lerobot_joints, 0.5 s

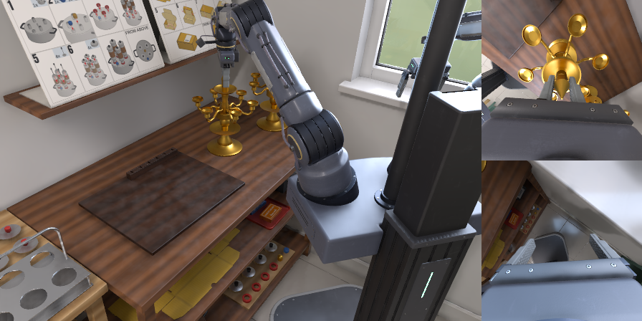R joints -9 -17 -5 130 -30 56 26, 307 -272 304, 25 -5 -97, -17 -99 0, 110. L joints 6 42 3 59 -23 78 -96, 592 308 273, 0 0 -100, 99 -11 0, 28. Torso joints 539. Base. Camera -704 604 799, 81 -23 -54, -25 -97 3
{"right_j1.pos": -9.4, "right_j2.pos": -17.0, "right_j3.pos": -5.3, "right_j4.pos": 130.4, "right_j5.pos": -30.1, "right_j6.pos": 56.0, "right_j7.pos": 26.2, "right_grip.pos": 100, "left_j1.pos": 6.3, "left_j2.pos": 41.7, "left_j3.pos": 3.2, "left_j4.pos": 59.1, "left_j5.pos": -22.6, "left_j6.pos": 78.5, "left_j7.pos": -96.0, "left_grip.pos": 26, "t1.pos": 539.0, "forward.pos": 0.0, "left.pos": 0.0, "turn_left.pos": 0.0}

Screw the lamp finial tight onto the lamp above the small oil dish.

{"right_j1.pos": -9.4, "right_j2.pos": -16.9, "right_j3.pos": -5.3, "right_j4.pos": 130.4, "right_j5.pos": -30.1, "right_j6.pos": 55.9, "right_j7.pos": 26.3, "right_grip.pos": 100, "left_j1.pos": 12.1, "left_j2.pos": 42.3, "left_j3.pos": 14.7, "left_j4.pos": 59.0, "left_j5.pos": -30.2, "left_j6.pos": 80.4, "left_j7.pos": -154.0, "left_grip.pos": 21, "t1.pos": 539.1, "forward.pos": 0.1, "left.pos": 0.1, "turn_left.pos": 0.0}
